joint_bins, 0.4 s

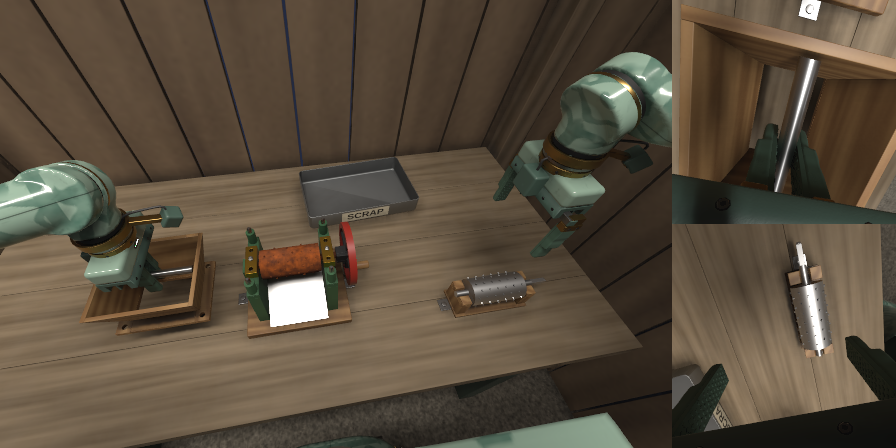R joints 103 74 -100 117 -123 103 101, 411 -357 198, 0 0 -100, -100 -1 0, 110. L joints 81 57 -89 113 107 -97 -2, 435 264 116, 1 -1 -100, -100 -2 -1, 13. Torso joints 325. Base. Head -8 51. Camera 147 -11 575, 62 -9 -78, -14 -99 0

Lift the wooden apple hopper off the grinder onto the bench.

128 128 128 128 128 128 128 255 108 122 126 115 103 148 117 0 128 128 128 128 128 128
